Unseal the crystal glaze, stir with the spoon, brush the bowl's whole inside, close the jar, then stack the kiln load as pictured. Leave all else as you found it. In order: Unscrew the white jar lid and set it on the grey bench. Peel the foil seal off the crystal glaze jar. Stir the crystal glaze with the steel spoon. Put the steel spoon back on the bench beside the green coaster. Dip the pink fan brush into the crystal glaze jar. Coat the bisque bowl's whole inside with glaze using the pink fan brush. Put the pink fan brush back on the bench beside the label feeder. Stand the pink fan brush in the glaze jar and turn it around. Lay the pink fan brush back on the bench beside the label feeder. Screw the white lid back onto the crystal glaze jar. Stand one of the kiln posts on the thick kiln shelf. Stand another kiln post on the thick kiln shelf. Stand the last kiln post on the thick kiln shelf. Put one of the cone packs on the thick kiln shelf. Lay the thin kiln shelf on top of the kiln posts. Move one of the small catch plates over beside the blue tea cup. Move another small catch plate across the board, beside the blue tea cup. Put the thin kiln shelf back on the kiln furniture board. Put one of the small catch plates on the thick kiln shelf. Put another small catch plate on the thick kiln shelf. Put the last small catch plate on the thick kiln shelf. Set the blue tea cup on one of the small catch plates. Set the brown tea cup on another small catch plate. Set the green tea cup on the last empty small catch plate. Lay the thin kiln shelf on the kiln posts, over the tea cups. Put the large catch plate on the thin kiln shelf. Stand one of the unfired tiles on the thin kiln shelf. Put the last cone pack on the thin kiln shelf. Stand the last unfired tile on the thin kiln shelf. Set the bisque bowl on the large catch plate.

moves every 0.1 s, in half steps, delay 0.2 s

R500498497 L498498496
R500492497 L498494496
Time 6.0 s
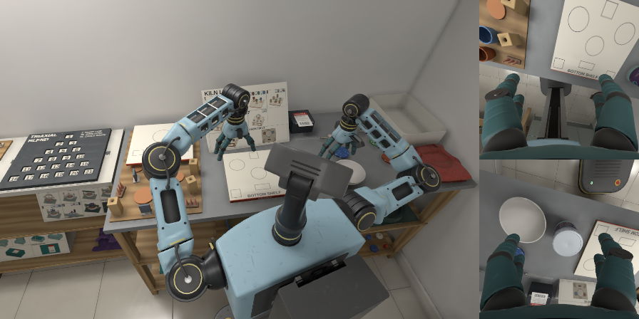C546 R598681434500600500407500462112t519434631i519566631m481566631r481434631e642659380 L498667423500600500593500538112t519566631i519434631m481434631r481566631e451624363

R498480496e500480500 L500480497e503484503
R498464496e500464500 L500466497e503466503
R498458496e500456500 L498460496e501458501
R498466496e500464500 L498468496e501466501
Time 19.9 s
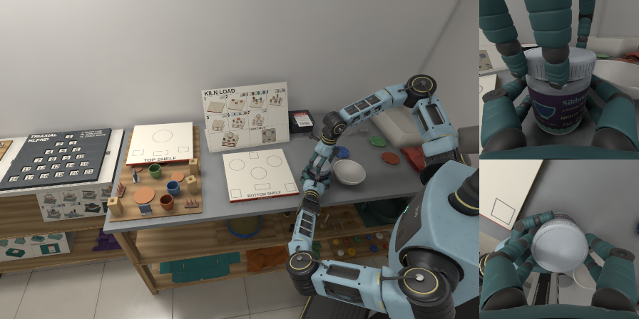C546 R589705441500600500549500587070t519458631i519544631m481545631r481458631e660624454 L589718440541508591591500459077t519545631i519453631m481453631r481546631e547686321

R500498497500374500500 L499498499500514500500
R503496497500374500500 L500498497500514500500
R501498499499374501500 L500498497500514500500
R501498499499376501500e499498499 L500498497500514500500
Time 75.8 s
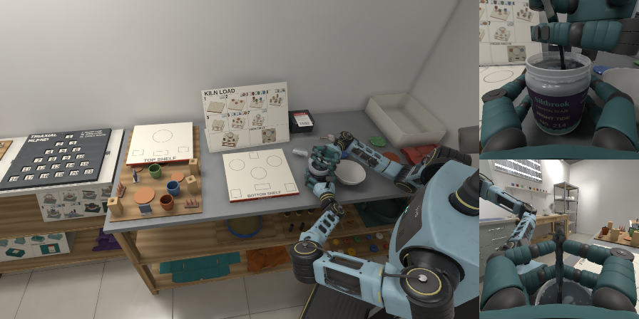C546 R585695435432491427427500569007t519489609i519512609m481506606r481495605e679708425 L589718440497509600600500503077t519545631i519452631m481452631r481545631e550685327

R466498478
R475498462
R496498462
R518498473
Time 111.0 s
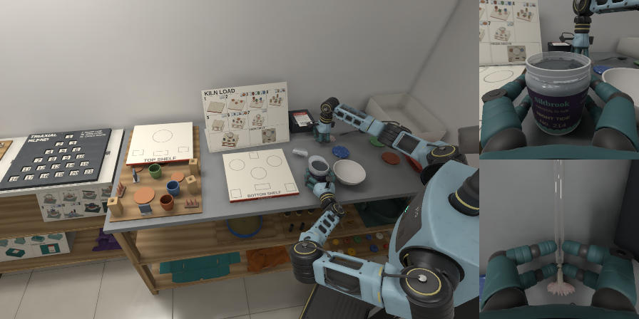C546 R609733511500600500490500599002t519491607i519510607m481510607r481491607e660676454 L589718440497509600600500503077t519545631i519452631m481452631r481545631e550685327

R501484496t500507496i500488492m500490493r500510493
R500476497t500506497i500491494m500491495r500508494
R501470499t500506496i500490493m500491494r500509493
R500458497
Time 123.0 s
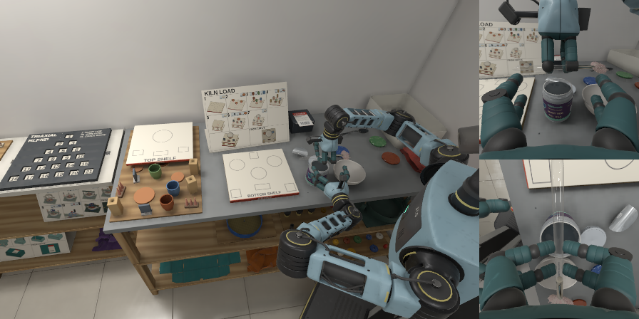C546 R589697441500600499490500599005t519490608i519510608m481510608r481490608e661662458 L590695421497509600600500503106t519562631i519439631m481439631r481561631e537660322

R501488496e497488500 L500486497e500486500
R501472499e497472500 L500472497e500470500
R501454499e497458500 L501456499e500454500
R501440499e496448499 L503442497e500444500
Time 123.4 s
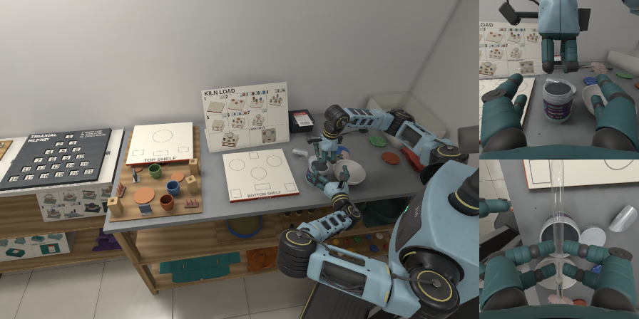C546 R588696441500600499490500599005t519490608i519510608m481510608r481490608e661660458 L590693421497509600600500503106t519562631i519439631m481439631r481561631e537658322

R501434496e494444500 L501434496e499440499
R501442496e494448500 L501442496e499446499
R501450496e497454500 L500450497e499452499
R500454497e497456500 L501454499e500456500
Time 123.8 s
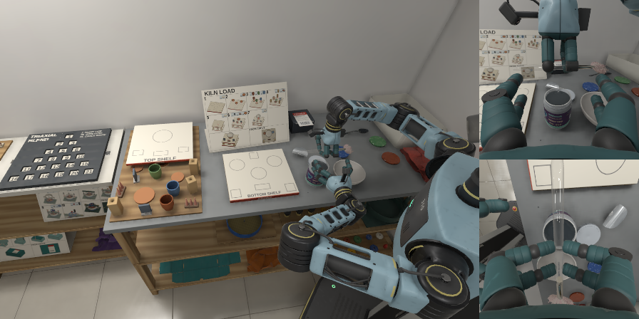C546 R589685441500600500490500599005t519490608i519510608m481510608r481490608e660650458 L590682421497509600600500503106t519562631i519439631m481439631r481561631e537648322

R500458497e497456500 L501456499e500458500
R500458497e497458500 L501458496e500458500
R503460497e499462499 L501460496e500460500
R503456497e499460499 L500458497e501458499
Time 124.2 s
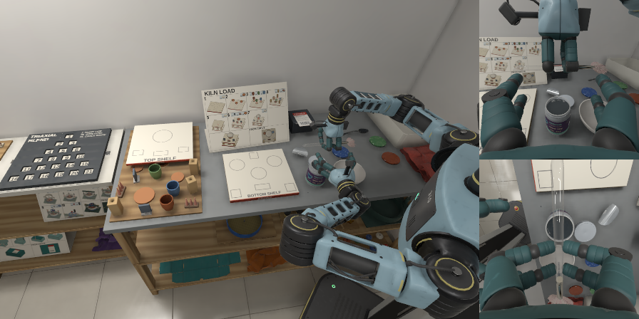C546 R588678441500600500490500599005t519490608i519510608m481510608r481490608e660642458 L590675421497509600600500503106t519562631i519439631m481439631r481561631e537640322

R501458496e499456499 L500460497e501458499
R500468497e499458499 L500468497e501464499
hold
hold
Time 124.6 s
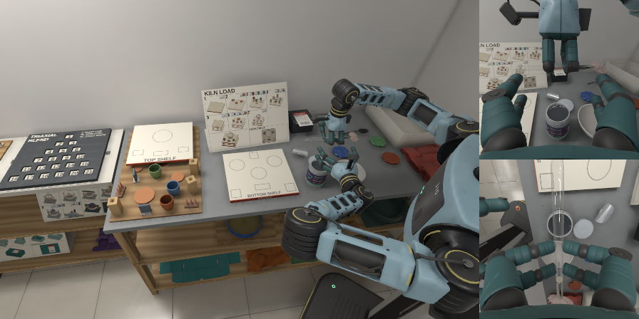C546 R589670441500600499490501599005t519490608i519510608m481510608r481490608e661635458 L590667421497509600600500503106t519562631i519439631m481439631r481561631e537632322

Rt500505497i500491493
R500496497
hold
hold
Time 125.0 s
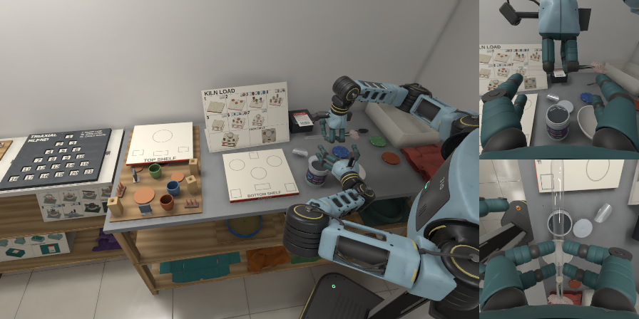C546 R588669441500600499490500599005t519489608i519510608m481510608r481490608e661633458 L590666421497509600600500503106t519562631i519439631m481439631r481561631e537632322

B500500498
B501500489
B502501473
L501498499 B503502456
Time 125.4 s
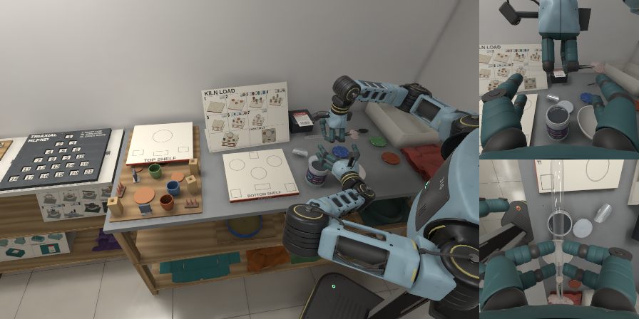C546 R589669441500600500490500600005t519489608i519510608m481510608r481490608e662633458 L590666421497509600600500503106t519562631i519439631m481439631r481561631e537632323

B504502444
B504502438
B504502440
B503502448
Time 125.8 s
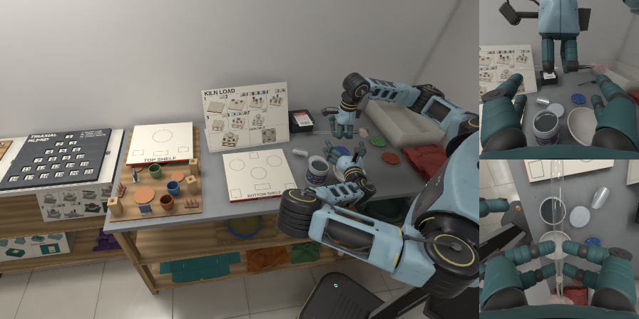C546 R603669448500600500504500600005t519489608i519510608m481510608r481490608e680633454 L601666429511509599599500489106t519562631i519439631m481439631r481561631e535632341

B503501461
B502500477
R498498496
hold
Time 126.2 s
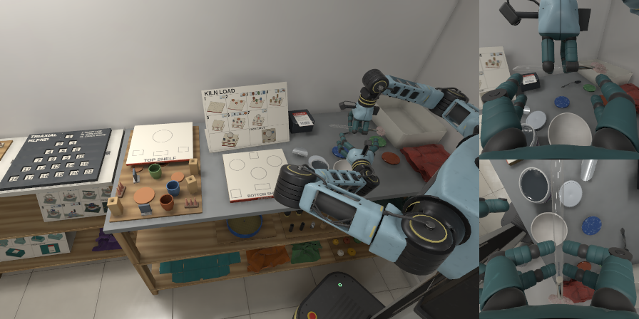C546 R619669454499600500518501598005t519489608i519510608m481510608r481490608e693633449 L615666434525509596597500475106t519562631i519439631m481439631r481561631e536632355

hold
hold
hold
hold
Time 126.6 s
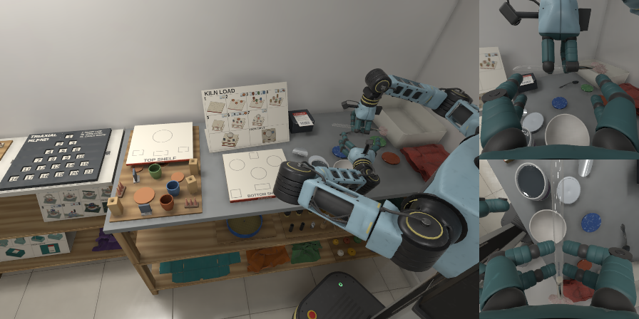C546 R619669454500600500519500598005t519489608i519510608m481510608r481490608e694633449 L615666435526509596597500474106t519562631i519439631m481439631r481561631e536632355

hold
hold
hold
hold
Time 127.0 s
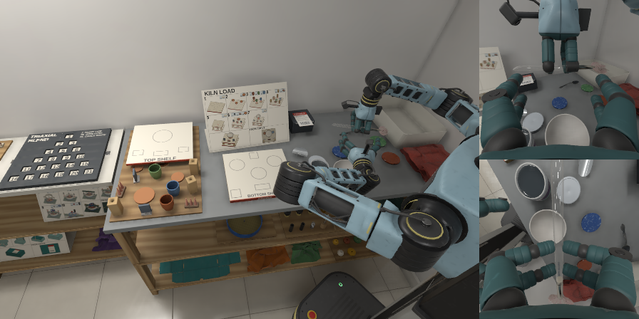C546 R620669454500600500519500598005t519489608i519510608m481510608r481490608e693633449 L615666435526509596597500474106t519562631i519439631m481439631r481561631e536632355

hold
hold
hold
hold
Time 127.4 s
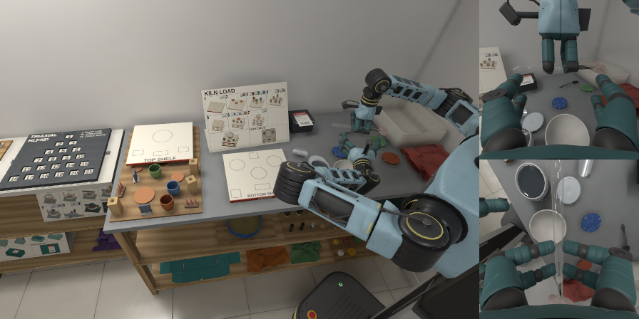C546 R619669454500600500519500598005t519489608i519510608m481510608r481490608e693633449 L615666435526509596597500474106t519562631i519439631m481439631r481561631e536632355

hold
hold
hold
hold
